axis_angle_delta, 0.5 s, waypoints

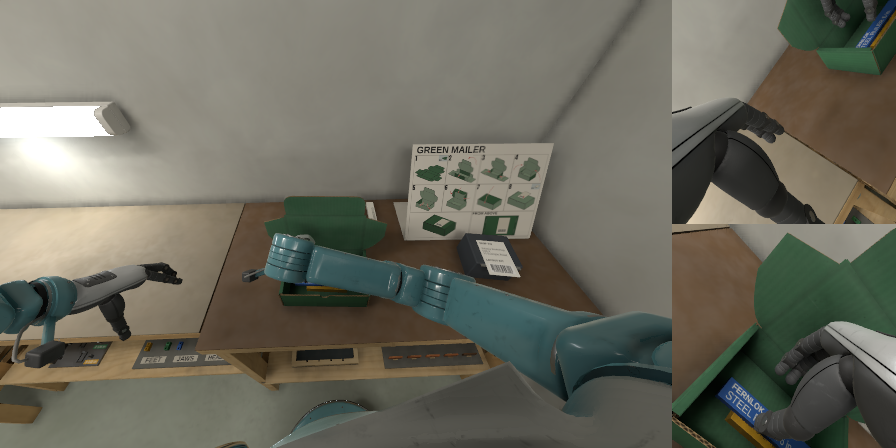R 451 -35 91, -2 -7 -100, 96 -28 0, 46, tips 15 15 125, 21 77 126, 4 77 126. L 414 282 147, 0 0 -100, -82 57 0, 96, tips 15 13 123, 21 -106 124, 4 -106 125. Base. Head -16 47. Camera 131 -21 586, 66 -19 -73, -27 -96 0

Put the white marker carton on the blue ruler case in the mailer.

right position: -6.3 -15.1 2.1; rotation: -0.10 -0.05 0.99 28.3; gripper: 4.9; thumb: 0.0 0.0 0.0; index: 0.0 0.2 0.0; middle: 0.0 0.2 0.0
left position: 0.0 0.0 0.0; thumb: 0.0 0.0 0.0; index: 0.0 0.0 0.0; middle: 0.0 0.0 0.0
base: 0.0 0.0 0.0
head: 0.1 0.0
